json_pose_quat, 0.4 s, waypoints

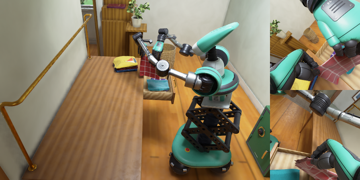R 502 -11 1009, 0 0 -100, -8 100 0, 0, tips 14 39 125, 21 52 126, 5 52 127, -13 47 122, -28 49 110. L 641 -6 1009, 0 1 -100, -7 100 1, 0, tips 16 -37 125, 21 -50 126, 4 -50 126, -12 -47 122, -27 -49 109. Base. Camera 10 1352 1737, 37 -72 -59, -88 -47 2
{"right": {"position": [0.502, -0.011, 1.009], "rotation": [0.001, -0.040, 0.999, -0.001], "gripper": 0.000, "thumb": [0.014, 0.039, 0.125], "index": [0.021, 0.052, 0.126], "middle": [0.005, 0.052, 0.127], "ring": [-0.013, 0.047, 0.122], "little": [-0.028, 0.049, 0.110]}, "left": {"position": [0.641, -0.006, 1.009], "rotation": [0.000, 0.037, -0.999, -0.004], "gripper": 0.000, "thumb": [0.016, -0.037, 0.125], "index": [0.021, -0.050, 0.126], "middle": [0.004, -0.050, 0.126], "ring": [-0.012, -0.047, 0.122], "little": [-0.027, -0.049, 0.109]}, "base": [0.000, 0.000, 0.000]}

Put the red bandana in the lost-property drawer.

{"right": {"position": [0.501, -0.009, 1.009], "rotation": [0.001, -0.039, 0.999, -0.002], "thumb": [0.018, 0.073, 0.110], "index": [0.020, 0.036, 0.118], "middle": [0.005, 0.040, 0.121], "little": [-0.028, 0.049, 0.109]}, "left": {"position": [0.642, -0.003, 1.009], "rotation": [0.000, 0.038, -0.999, -0.003], "thumb": [0.019, -0.069, 0.110], "index": [0.019, -0.032, 0.118], "middle": [0.005, -0.041, 0.121], "ring": [-0.012, -0.048, 0.122], "little": [-0.028, -0.049, 0.109]}, "base": [-0.026, -0.046, -0.091]}
